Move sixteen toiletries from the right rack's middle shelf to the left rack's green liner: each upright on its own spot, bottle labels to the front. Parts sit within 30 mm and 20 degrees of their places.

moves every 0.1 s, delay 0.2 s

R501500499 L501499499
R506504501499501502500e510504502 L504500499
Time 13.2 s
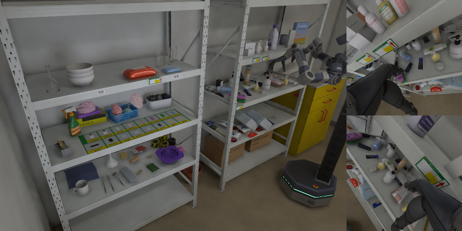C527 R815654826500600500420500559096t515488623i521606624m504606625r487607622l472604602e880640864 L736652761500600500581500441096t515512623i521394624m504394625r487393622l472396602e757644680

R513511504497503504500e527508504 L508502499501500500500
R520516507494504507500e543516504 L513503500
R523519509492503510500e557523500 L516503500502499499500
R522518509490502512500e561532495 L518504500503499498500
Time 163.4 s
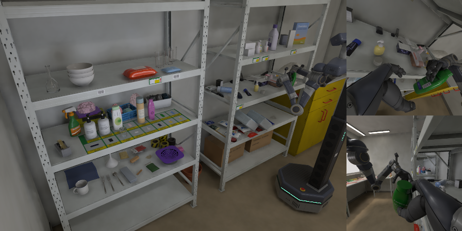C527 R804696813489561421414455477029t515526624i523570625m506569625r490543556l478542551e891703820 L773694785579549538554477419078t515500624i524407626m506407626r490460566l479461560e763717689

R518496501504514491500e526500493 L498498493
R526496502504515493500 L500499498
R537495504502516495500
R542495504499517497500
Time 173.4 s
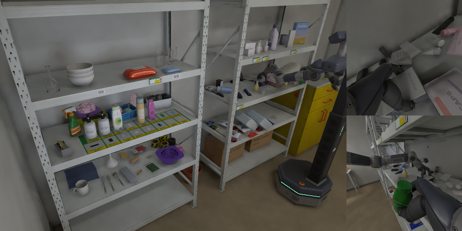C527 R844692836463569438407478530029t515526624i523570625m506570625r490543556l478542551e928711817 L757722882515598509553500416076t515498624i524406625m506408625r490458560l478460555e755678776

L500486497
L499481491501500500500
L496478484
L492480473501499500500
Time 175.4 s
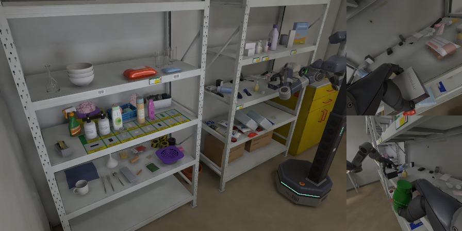C527 R844692836463569438407478530029t515526624i523570625m506570625r490543556l478542551e928711817 L761699802514598512555502416076t515498624i524406625m506407626r490458560l478460555e741690714

L482487461499501500500
L485489468
L489491477
L495495488
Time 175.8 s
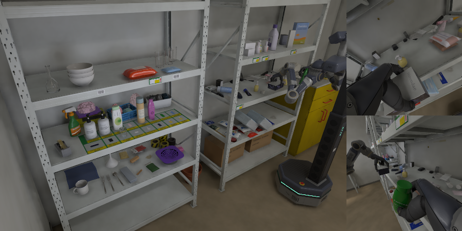C527 R843692836463569438407478530029t515526624i523570625m506570625r490543556l478542551e928711817 L753693784515598510554501416076t515498624i524406625m506407626r490458560l478460555e748690696

L499498496
hold
hold
hold
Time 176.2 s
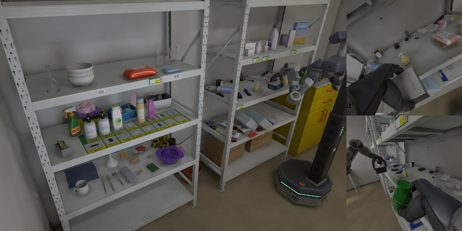C527 R843692836463569438407478530029t515526624i523570625m506570625r490543556l478542551e928711817 L751692780515598510554500416076t515498624i524406625m506407626r490458560l478460555e751691692

hold
hold
L501500500
hold
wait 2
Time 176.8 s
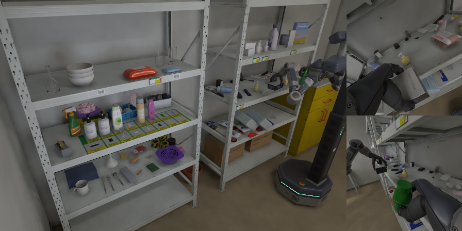C527 R843692836463569438407478530029t515526624i523570625m506570625r490543556l478542551e928711817 L751692780515598509554500416076t515498624i524406625m506407626r490458560l478460555e751691692

hold
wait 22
B500503500
Rt504524492i499486496 B500508500
L500499498 B500513500
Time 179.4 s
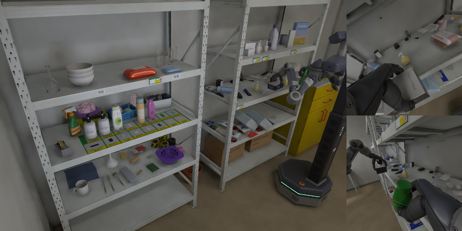C527 R843692836463569438407478530029t515526624i523570625m506570625r490543556l478542551e928711817 L751692780515598509554500416076t515498624i524406625m506407626r490458560l478460555e751691692

B499517500
B499521500
B499525499
B499529499
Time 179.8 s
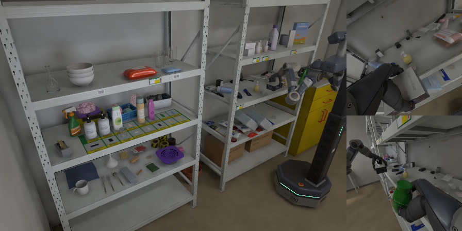C527 R839692833463569438407478530029t516526624i524570625m506570625r490543556l478542551e924711814 L746692777515598509554500416076t515498624i524406625m506407626r490458560l478460555e747691689

B498533500
B498537500
B498541500
B498544500
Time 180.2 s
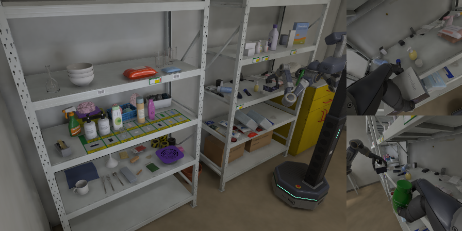C527 R828692825463569438407478530029t516526624i524570625m506570625r490543556l478542551e914711807 L735692769515598509554500416076t515498624i524406625m506407626r490458560l478460555e736691682

B498547500
B498550499
B498553499
B498556500
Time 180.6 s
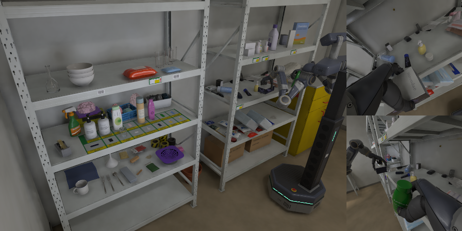C527 R811692813463569438407478530029t516526624i524570625m506570625r490543556l478542551e898711796 L718692757515598509554500416076t515498624i524406625m506407626r490458560l478460555e720691671

B497559500
B497561499
B497562499
B498564500
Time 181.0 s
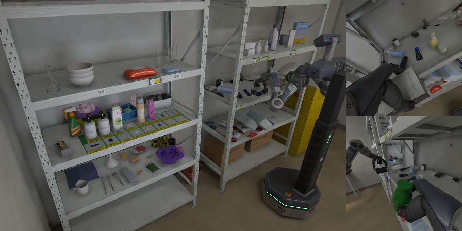C527 R790692799463569438407478530029t516526624i524570625m506570625r490543556l478542551e877711781 L697692743515598509554500416076t515498624i524406625m506407626r490458560l478460555e700691656

B497566500
B497567499
B497567499
B497568500
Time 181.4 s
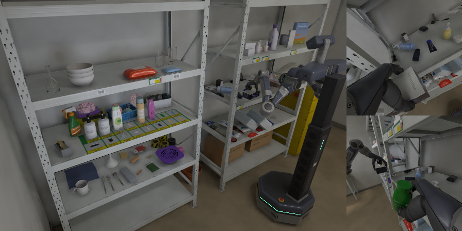C527 R766692782463569438407478531029t516526624i524570625m506570625r490543556l478542551e854711765 L673692726515598509554500416076t515498624i524406625m506407626r490458560l478460555e676691640

B497569500
B497569499
B497569499
B497568500
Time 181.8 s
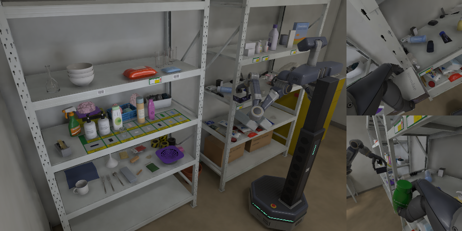C527 R741692764463569438407478531029t516526624i524570625m506570625r490543556l478542551e829711747 L648692709515598509553500415076t515498624i524406625m506407626r490458560l478460555e651691623

B497568500
B497567499
B497565499
B498563499
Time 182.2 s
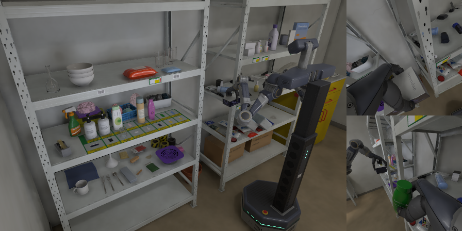C527 R716692747463569438407478531029t516526624i524570625m506570625r490543556l478542551e804711729 L623692692515598509553500415076t515498624i524406625m506407626r490458560l478460555e626691606

B498562500
B497560500
B497557500
B498555499
